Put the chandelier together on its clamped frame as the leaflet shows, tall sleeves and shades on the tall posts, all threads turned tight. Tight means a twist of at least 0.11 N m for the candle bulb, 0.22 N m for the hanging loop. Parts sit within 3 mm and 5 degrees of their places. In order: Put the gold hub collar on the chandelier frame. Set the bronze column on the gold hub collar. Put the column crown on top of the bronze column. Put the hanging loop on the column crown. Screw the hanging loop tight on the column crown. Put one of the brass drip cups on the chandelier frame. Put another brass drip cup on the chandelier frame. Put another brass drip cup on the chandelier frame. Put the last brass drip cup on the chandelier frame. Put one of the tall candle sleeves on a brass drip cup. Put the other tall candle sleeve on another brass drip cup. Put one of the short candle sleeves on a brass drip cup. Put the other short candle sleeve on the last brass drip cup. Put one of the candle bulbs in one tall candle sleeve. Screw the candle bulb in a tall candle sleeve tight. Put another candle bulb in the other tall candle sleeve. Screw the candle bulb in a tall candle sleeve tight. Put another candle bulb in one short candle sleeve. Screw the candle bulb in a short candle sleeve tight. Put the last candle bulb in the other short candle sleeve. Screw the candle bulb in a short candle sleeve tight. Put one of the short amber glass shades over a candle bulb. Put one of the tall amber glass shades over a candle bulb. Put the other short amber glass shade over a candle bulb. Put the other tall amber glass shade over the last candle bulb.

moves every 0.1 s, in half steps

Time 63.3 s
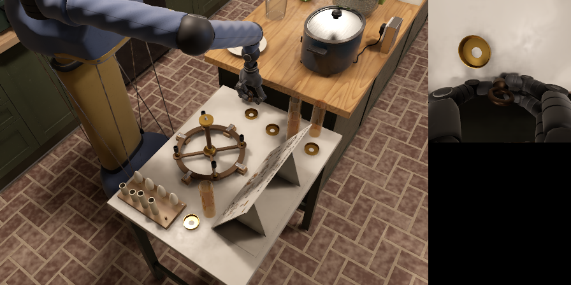C550 R525806571501600500425500566019t500477658i515519660m485519660e477662494

R475402466498438502500e490396471
R462396445498416502500e477378456
R453402431498406502500e466380448
R448410424498402502500e458386447
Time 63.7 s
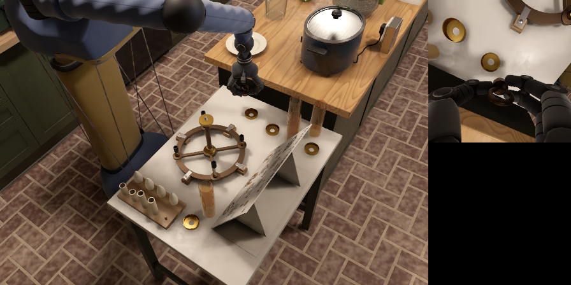C550 R517786559501600499401501511019t500477658i515518660m485519660e472638486

R448414424498400504500e452388447
R448422424498400504500e448396452
R448426424498400504500e445400456
R446430422498402504500e441404460
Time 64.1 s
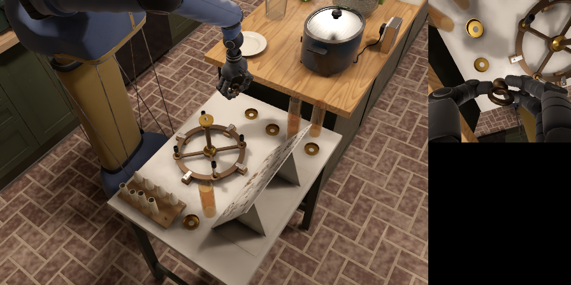C550 R506770542501600499418500442019t500477658i515518660m485519660e461615475

R448434422498404504500e439412462
R448436424498406504500e435416463
R448438424498408502500e431422463
R448440424498410502500e427426463
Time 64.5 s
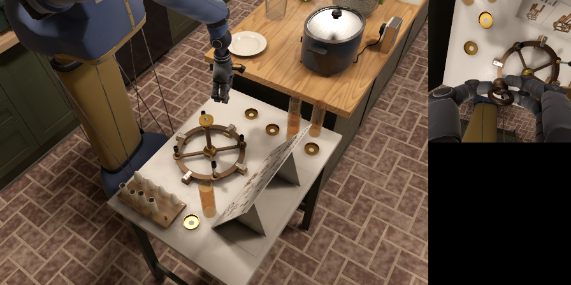C550 R496758525501600498473499404019t500477658i515518660m485519660e447596467

R448444424498412502500e423432464
R446446420498414502500e419438464
R446448420498416502500e415444460
R444452420498420502500e415452460
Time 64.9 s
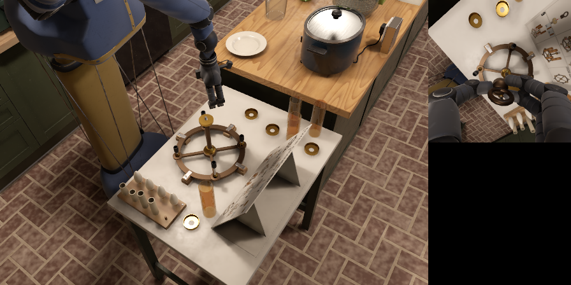C550 R485747508502600499535498406019t500477658i515518660m485519660e429582460

R451472429498432502500e424488446
R464494445498448500500e436532429
R478520468498470502500e465566428
R491538489498488502500e494578446
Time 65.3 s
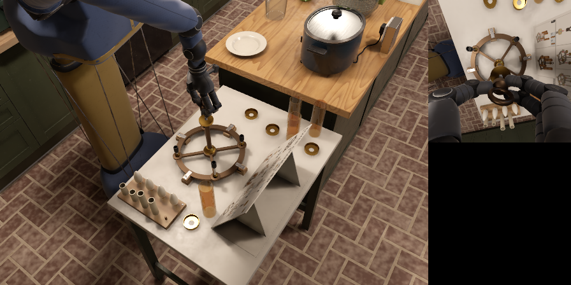C550 R478746498502600499562498422019t500477658i515518660m485519660e416585447

R500536502e507570463
R502522506e504550474
R498508506e499528484
hold
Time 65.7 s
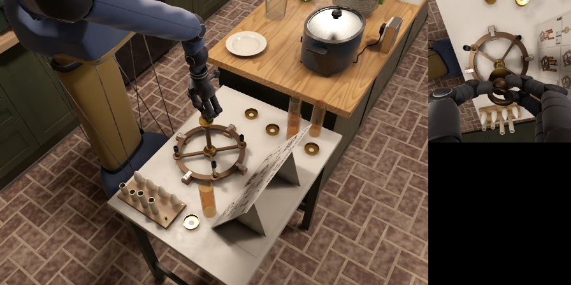C550 R478752498501600499563498422019t500477658i515518660m485519660e417595441

hold
hold
hold
Rt500507498i500492496m500492496
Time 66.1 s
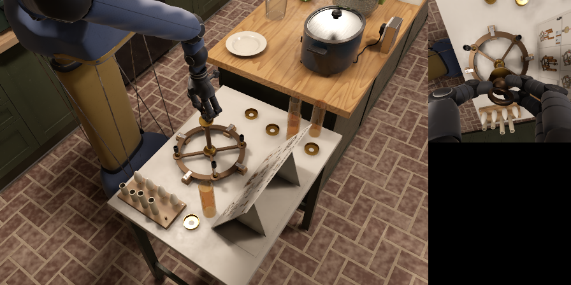C550 R478752498502600498563498422019t500477658i515518660m485519660e417596441

hold
hold
R500496504
hold
hold
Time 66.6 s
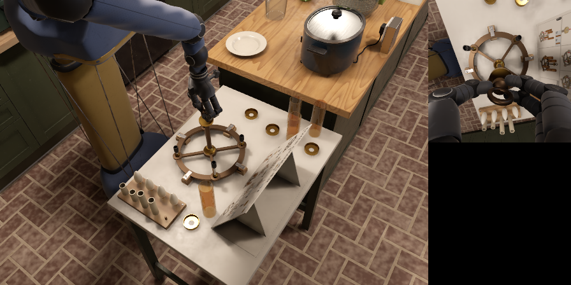C550 R478752498502600498563498422019t500477659i515518660m485518660e417595441

hold
R500498502502500498500
R502502500504500498500e484524477
R504506500504500498500e484536471
R502508500502500498500e490536477
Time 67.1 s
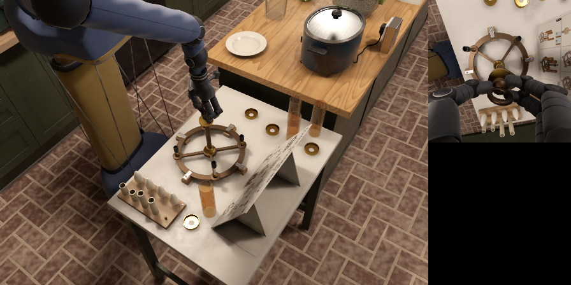C550 R478753498502600500563499422019t500477659i515518660m485518660e415599438

R500510504e495530482
R500508504e497526488
R500508504e497524488
R500508504e497524488
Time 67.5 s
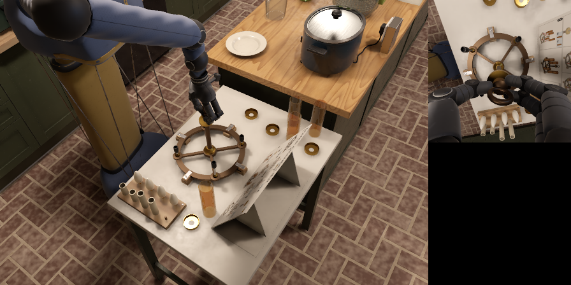C550 R479756498503600501563499422019t500477659i515518660m485518660e414604436

R498510504e499524488
R498496502e498500498
hold
hold
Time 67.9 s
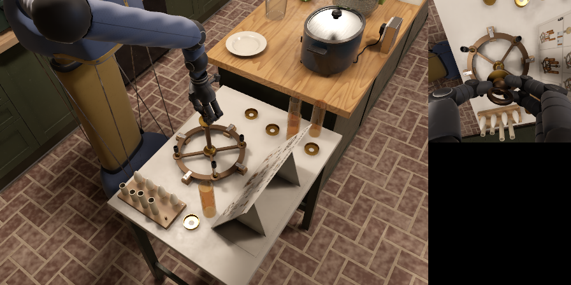C550 R479756497503600501563498422019t500477659i515518660m485518660e414604436

hold
hold
hold
R498496504
R498492504e491516489
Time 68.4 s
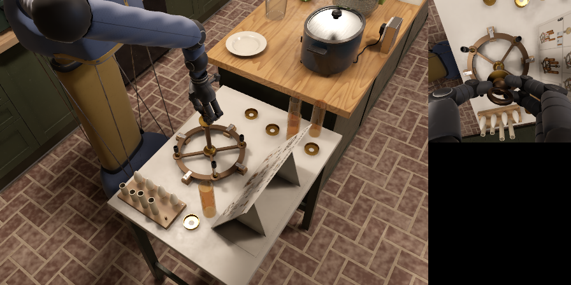C550 R479756497503600501563498422019t500477659i515518660m485518660e414604436

Re487522483
R498494502502500498500e480530477
R498498502e480530477
R498504502e489524485
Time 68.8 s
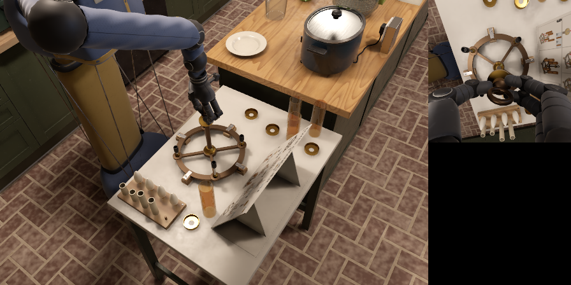C550 R479755497504600502563499422019t500477659i515518660m485518660e411609432

R498508504e497514492
R500508504500500500500e500512494
R498508504e500510496
R498506502
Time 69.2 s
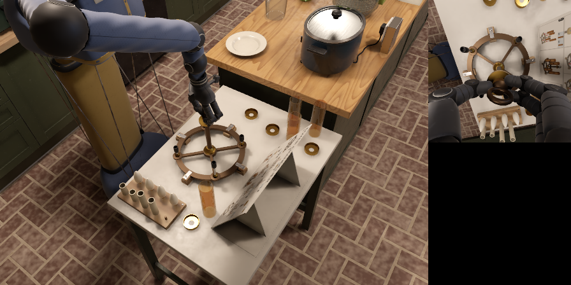C550 R479757497504600502563499422019t500477659i515518660m485518660e412611432

R498496502
hold
hold
hold
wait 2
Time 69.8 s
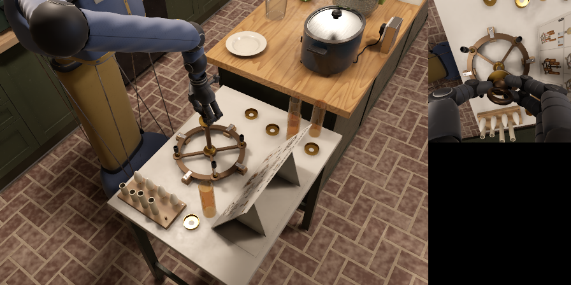C550 R479757497504600502563499422019t500477659i515518660m485518660e412611432

R500498504500540500500
R500498504500580500500
R500498504502596498500
R498498504502596498500e500518494
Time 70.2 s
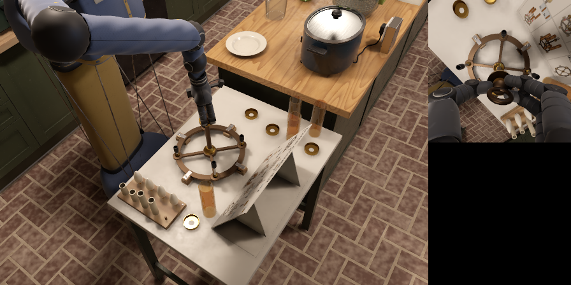C550 R479757497505600500514499401019t500477659i515518660m485518660e412614431

R498498502500598500500
R498498504500598500500
R498498504500598500500e504518496
R498498504502598498500
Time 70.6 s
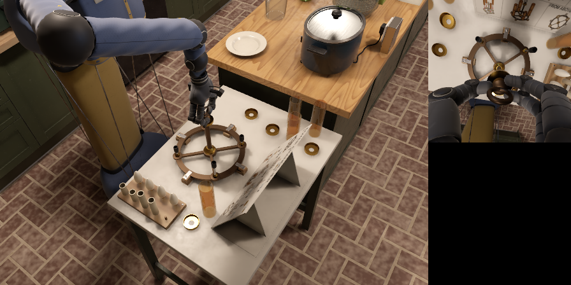C550 R479757497503600497446499416019t500477659i515518660m485518660e413616431

R498498504500596498500e504514498
R498498504500596500500
R498498504500596500500e506516498
R498498504500598498500
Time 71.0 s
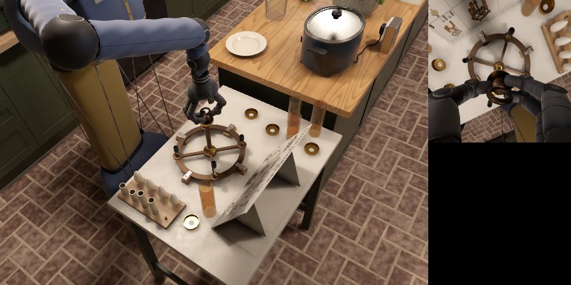C550 R479757497501600495404499471019t500476659i515518660m485518660e415619431

R498498504500598498500e500518494
R498498504502600500500
R498498504502602500500e498522494
R498498504500600500500
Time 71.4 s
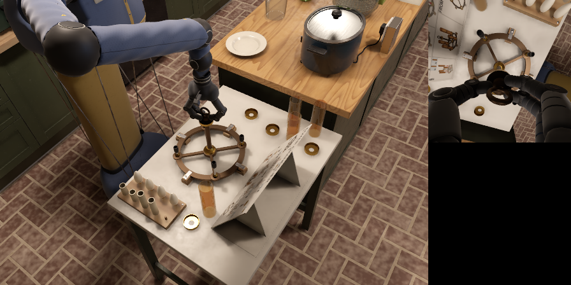C550 R478757497497600497410499543019t500476659i515518660m485518660e415622430

R498498506500600498500e493520492
R498498506500602498500
R498498504500602500500
R500498504500600500500e489522489
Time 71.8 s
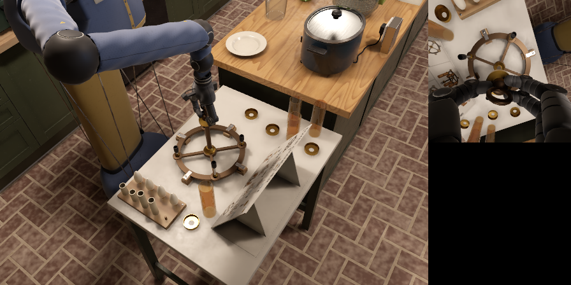C550 R478757497496600499454499589019t500476659i515517660m485518660e413627428

R500498504500600500500
R500498504500600498500e483520487
R500498504500602498500
R500498504500602500500
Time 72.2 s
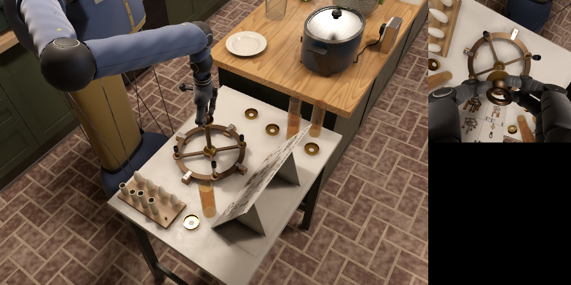C550 R478757497497600502525499597019t500476659i515517660m485518660e411631426

R500498504502602500500e481522487
R500498504502602500500
R500498504500600498500
R500498504500600500500e483518489
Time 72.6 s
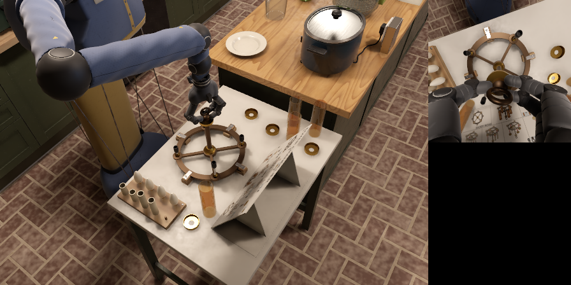C550 R478757497499600504584499554019t500476659i515517660m485518660e407635423

R500498504500598500500
R500498504500598500500
R498498504500596498500e485518491
R498498504502588498500
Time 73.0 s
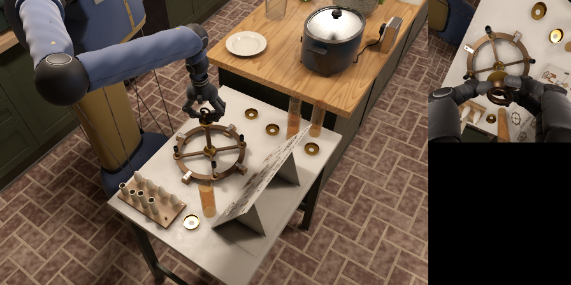C550 R479757497502600504598498478019t500476659i515517660m485518660e405638422

R498498504502554500500
R498498504500520500500
hold
hold
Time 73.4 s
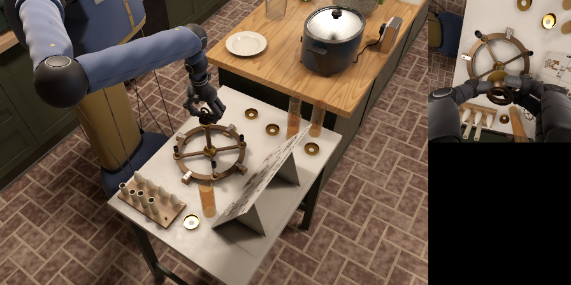C550 R479757497503600503593498463019t500476659i515517660m485518660e404639422

R500496504500492500500t500505498i500495498m500495498
R498496504500482500500t500502499i500499499m500498499
R498496504498452502500t500499500i500501500m500501500e504490502
R500496504496422502500t500498500i500502500m500502500
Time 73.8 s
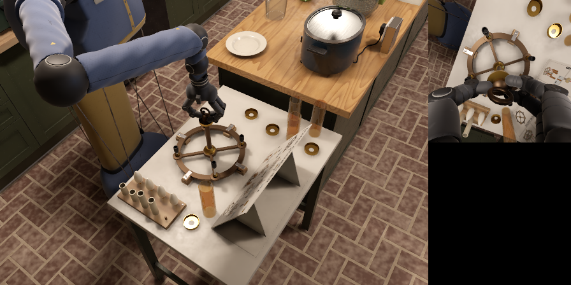C550 R478757497502600504599499486022t500475659i515519661m485519661e405638422

R500496504496404500500t500496500i500503500m500503500
R498498502496400500500t500497500m500504500e506488504
R498496502496400500500t500497500i500503500
R498496502496400500500t500501500i500503500m500503500e508482505
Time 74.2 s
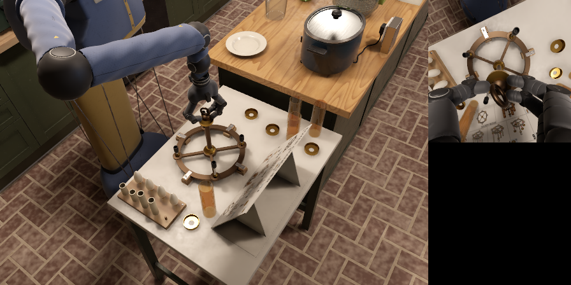C550 R478757498500600502583499555029t500471659i515522661m485523661e408635424

R498498502496400500500
R498498504498398500500e504480506
R498498504498398498500
R498496502498400498500
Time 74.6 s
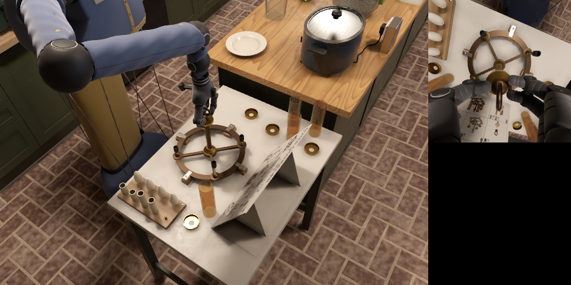C550 R478757497500600500524500597029t500473659i515524661m485525661e409631425

R498496502498404500500t500501499e500490500
R500498502498404500500
R500498502498404500500e500486502
R500498502498404500500t500501500
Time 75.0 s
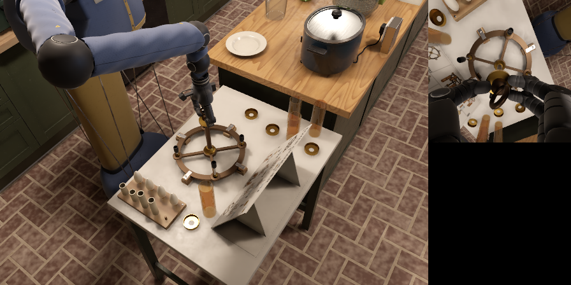C550 R478757497500600500455500590028t500473658i515524661m485525661e410628426

R500496502498404500500e500482504
R498498502500404500500
R500496504500402500500
R500496502498402500500e502488504
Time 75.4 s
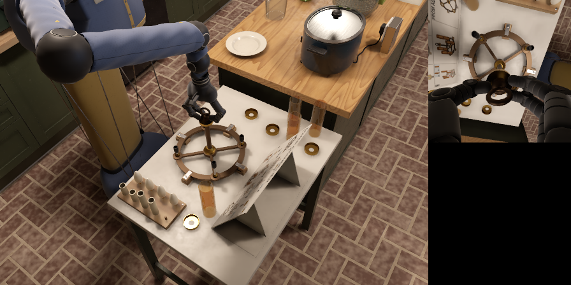C550 R478757497500600500408500539028t500474659i515524661m485525661e410625427

R500498502498400500500
R500498504498400500500e502488504
R500498504498400500500
R500496502498400500500e502482506
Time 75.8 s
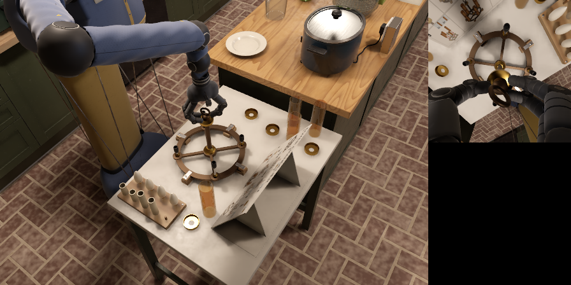C550 R479757497500600500405500467028t500474659i515524661m485525661e412622428

R500498502500400500500
R498498504500398500500
R498498504498400502500e502486504
R500496504498400500500e507476512
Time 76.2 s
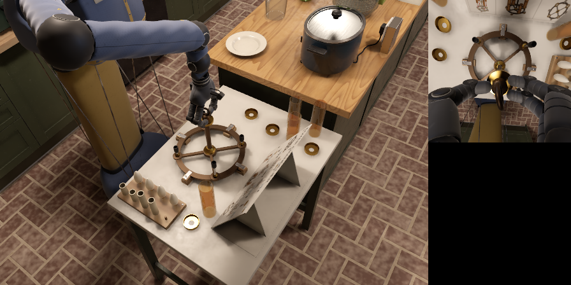C550 R479757497500600500452500412028t500474659i515524661m485525661e413618430

R500496504498400500500
R498496504500400500500
R498498504500400502500
R498498502498400502500e504486506
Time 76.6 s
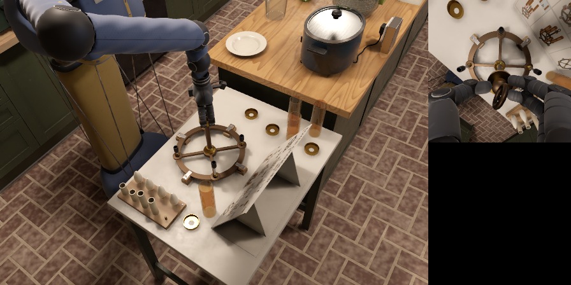C550 R479757497500600500523500403028t500474659i515524661m485525661e414614432

R500498504498400500500e505482508
R500496504500416500500
R498496502500456500500
R498496502500488500500
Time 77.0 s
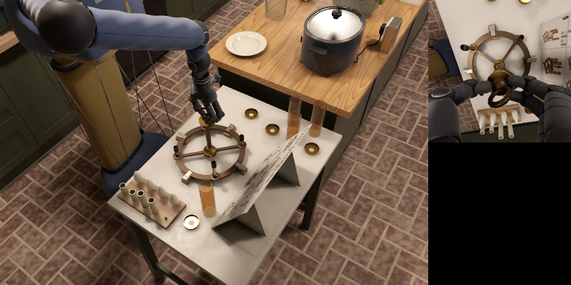C550 R479757498500600500565500424028t500474659i515524661m485525661e415611433

R498498502
hold
R500498502500504500500t500505500i500494500m500494500
R500498504500508500500t500501500
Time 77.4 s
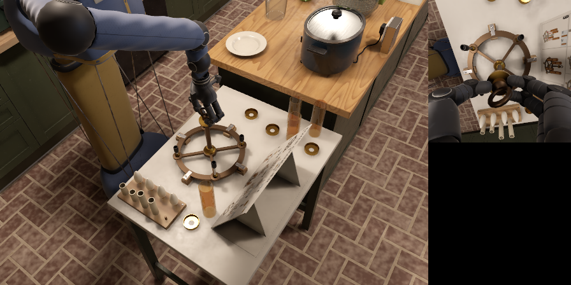C550 R479757498500600500564500423024t500475659i515521661m485522661e415611433

R500498504500512500500t500499500i500494500m500494500
R500496502500516500500i500494499m500498499e498500498
R498496502500534500500i500494499m500499499
R498496502500566500500t500502499i500499499m500498499
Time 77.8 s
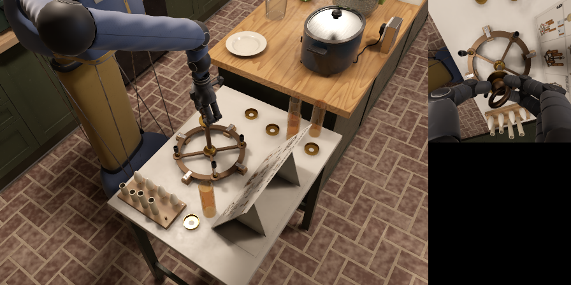C550 R479757497500600500547500412022t500474659i515516661m485520661e415611433

R498498502500590500500t500506498i500498498m500495498e493524488
R498498502500598498500t500508496i500496497m500493496
R498498504500600498500t500508496i500495497m500492496e493520490
R496498502500600500500t500509497i500494498m500491497
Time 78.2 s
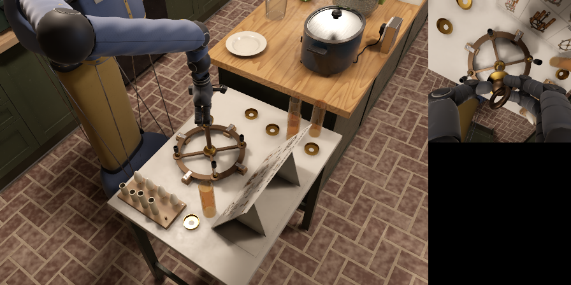C550 R479758497501600500477500403019t500476658i515516660m485519660e414615431

R496496504500600500500t500508497
R496496504500600500500e491520489
R496498504502598498500i500494497m500491496
R496498504502598498500
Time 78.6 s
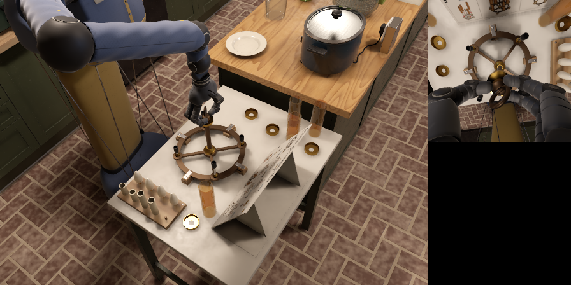C550 R479757497501600500418500442019t500476659i515516660m485519661e412619429

R496498504502600500500e493524490
R498498506500600500500
R498498506500600500500e495520492
R498498506500598498500
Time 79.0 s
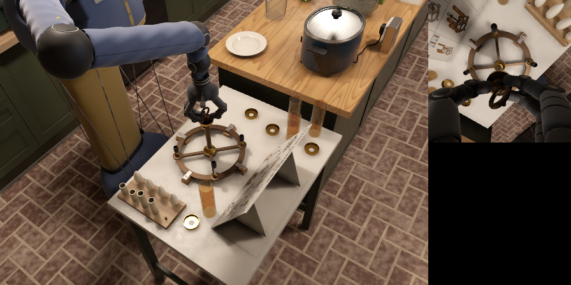C550 R478757497500600500401500511019t500476659i515516660m485519661e411623428

R498498506500600498500e491520491
R498498506500600498500
R500498506502600500500e493520492
R500498506502598500500
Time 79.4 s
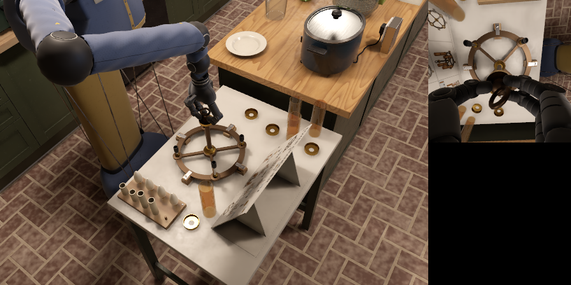C550 R478758497500600501433499574019t500476659i515516660m485519661e410626426

R500498506500600498500e496520494
R500498506500600498500
R502498506500598500500e498516496
R502498504500600500500
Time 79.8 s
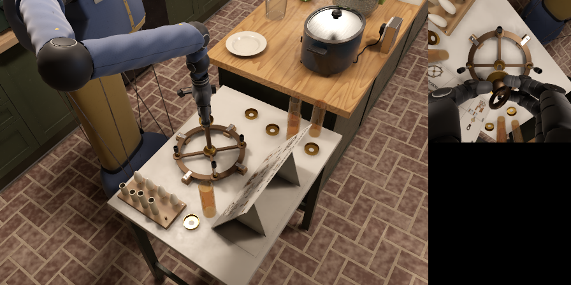C550 R478758497500600500499500600019t500476659i515516660m485519661e410630425

R502498504500600500500e496518494
R502498504500600500500
R502498504500600500500e496516494
R502498504500600498500
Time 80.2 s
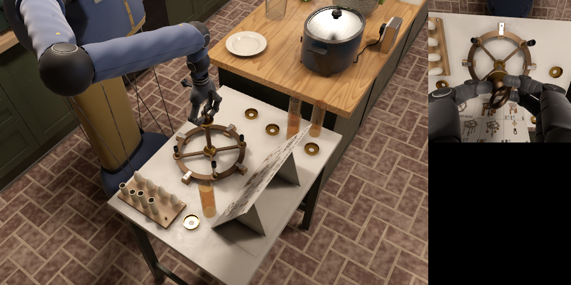C550 R478758498500600500559500581019t500476659i515516660m485519661e409633425

R502498504500600498500e496516496
R502498502500600500500
R500498502500598500500e496512496
R500498502500600500500
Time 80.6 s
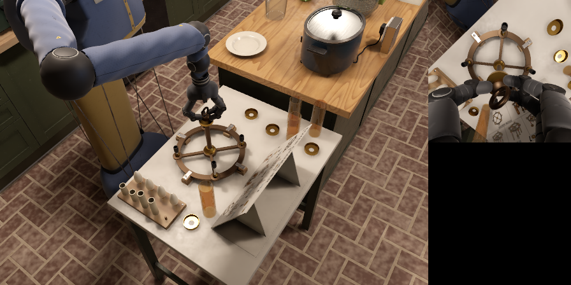C550 R478758498501600500599499513019t500476659i515516660m485519661e409636424

R500498502500600500500
R500498502502588500500e491514493
R498498502500550500500
R498498502500518500500
